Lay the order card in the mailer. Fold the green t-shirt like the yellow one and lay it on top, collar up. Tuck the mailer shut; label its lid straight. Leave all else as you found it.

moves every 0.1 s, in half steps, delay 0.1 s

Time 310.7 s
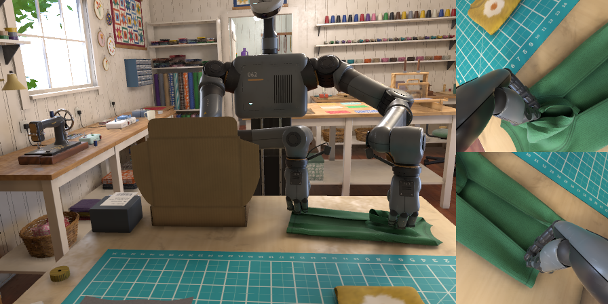C514 R549608506515587548475550417000t515546623i524552625m506551626r487548621e477559561 L603605472514587548526450583000t516463625i524449625m506451626r487453621e635538551

L499502498
hold
hold
R500500500
hold
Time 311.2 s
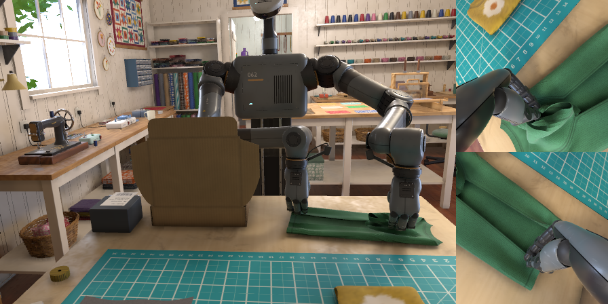C514 R548608505515587548475550417000t515546623i524552625m506551626r487548621e475557560 L603606471514587548526450583000t516463625i524449625m506451626r487453621e634538551

hold
Rm500492496 Lm500507496r500499500
Rt503508497i500496498m500499498r499506501 Lt502486495i500505498m500500498r499493501
Rt502489500i501510500m500510499r499514501 Lt501503498i501488501m500486499r499486501
Rt502479501i501513500m500515499r498524502 Lt501516499i502480500m500481500r498477501
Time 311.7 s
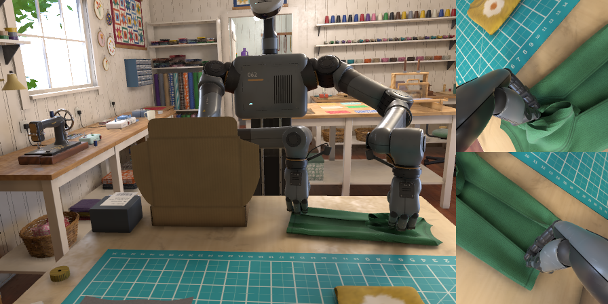C514 R548608505515587548475550417000t516546623i524554625m506552626r487551621e475557560 L603606471514587548526450583000t516462624i524448625m506449625r487449621e634538551

Rt501480501i502516500m500517500r498517500 Lt501520499i502479499m500478500r498483500
Rt500483500i501512500m500513500r499510499 Lt500516500m500487500r499491499
Rr500504498 Lt500506500i501495500r500495499
Rr500502499 Li500499500m500499500
Ri500501500
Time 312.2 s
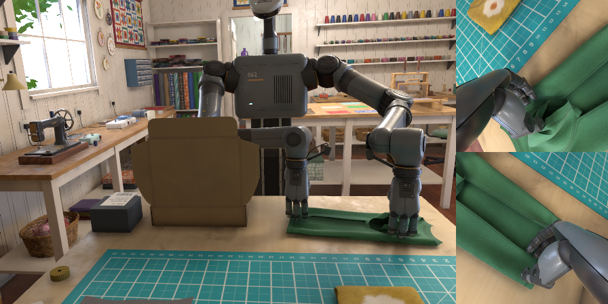C514 R548608505515587548475550417032t517522623i526571625m506571625r485571621e475557560 L603606471514587548526450583037t517480623i526427625m506427625r485429621e634538551

hold
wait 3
R499496496e496492493 L499496496499500498500
R496492490498498501500e492484488 L496492490497500500500
R494488484496498501500e491480484 L494488484496498501500
R493484483494500502500e491480487 L493484483493498501500
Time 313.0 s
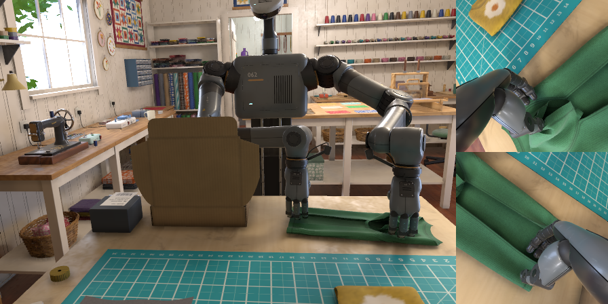C514 R548607504514587547475549417034t517521623i526572625m506572625r485572621e475556558 L603605470515587547526451583036t517480624i526427625m506427625r485427621e634538551

R493478483491500502500e492484488 L494478484491500502500
R495476486490500504500 L495474486490500504500
R496476490490500504500 L496474490490500504500
R496474490490500504500 L496476490490500504500
R496476490490500504500 L496476490490500504500
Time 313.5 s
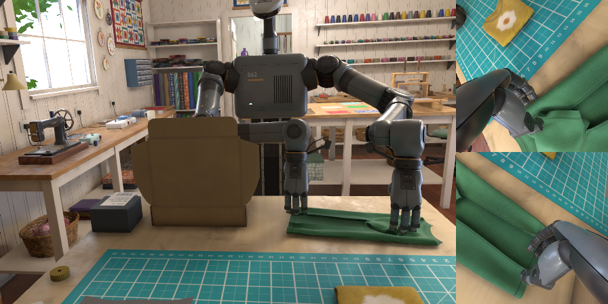C514 R547602499512591540474542413034t517521623i526572625m506572625r485572621e473552556 L601599466512591540526458587036t517480624i526427625m506427625r485427621e635536551

R496476490490500504500 L496474490490500504500
R496476490491500502500 L496476490491500502500
R496478490491500502500 L498480491491500502500
R498484491494500502500 L498484494494500502500
R499490496496500501500 L499488496496500501500
